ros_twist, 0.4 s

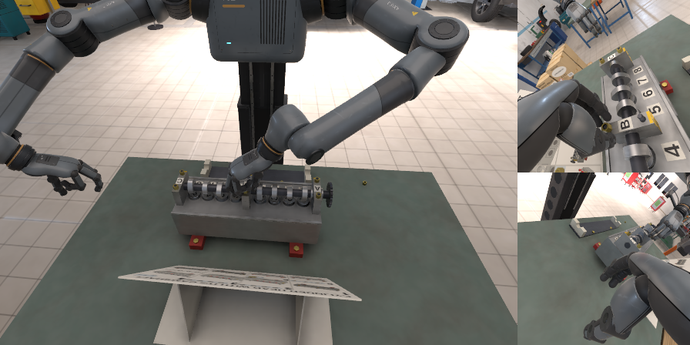R 474 -461 184, 1 0 -100, -34 94 0, 72, tips 17 2 124, 28 91 125, 6 91 125, -13 40 67. L 448 0 195, 0 0 -100, -29 96 0, 19, tips 17 -29 123, 25 -64 125, 6 -65 124, -13 -40 67. Base. Camera 912 87 704, -72 -8 -69, -9 100 -2

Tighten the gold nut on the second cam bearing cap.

right_twist: {linear: {x: 0.000, y: 0.000, z: 0.000}, angular: {x: 0.00, y: 0.00, z: 0.00}}
right_gripper: {position: 0.072}
right_thumb: {thumb_x: 0.000, thumb_y: 0.000, thumb_z: 0.000}
right_index: {index_x: 0.000, index_y: 0.000, index_z: 0.000}
right_middle: {middle_x: 0.000, middle_y: 0.000, middle_z: 0.000}
right_ring: {ring_x: 0.000, ring_y: 0.000, ring_z: 0.000}
left_twist: {linear: {x: -0.014, y: -0.023, z: -0.001}, angular: {x: -0.02, y: -0.01, z: 0.23}}
left_gripper: {position: 0.020}
left_thumb: {thumb_x: 0.000, thumb_y: 0.000, thumb_z: 0.000}
left_index: {index_x: 0.000, index_y: 0.000, index_z: 0.000}
left_middle: {middle_x: 0.000, middle_y: 0.000, middle_z: 0.000}
left_ring: {ring_x: 0.000, ring_y: 0.000, ring_z: 0.000}
cmd_vel: {linear: {x: 0.000, y: 0.000}, angular: {z: 0.000}}
